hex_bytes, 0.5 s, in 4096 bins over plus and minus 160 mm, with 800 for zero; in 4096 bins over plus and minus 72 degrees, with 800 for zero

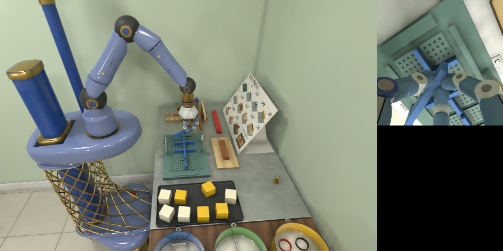R -13 699 898, 1 100 5, 54 4 -84, 4, tips 0 -15 146, 6 5 145, -5 5 145. Base. Camera 817, -1 60 80, 100 2 0

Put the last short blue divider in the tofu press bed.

5C7D0781281F7DEA82FFF800800800800800800800800800800800800
